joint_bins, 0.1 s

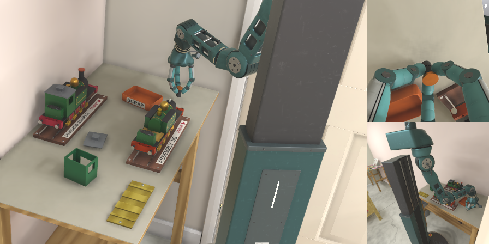R joints -36 13 86 -13 -77 -150, 398 219 51, -24 -3 -97, -96 -10 24, 13, tips 0 -13 152, 13 8 153, -14 8 152. Torso joints 833. Base. Camera -1364 559 1013, 83 -18 -52, -13 -98 12

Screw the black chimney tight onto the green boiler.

127 131 135 127 120 125 0 128 128 128 128 128 128 128 128 128 128 128 128 128
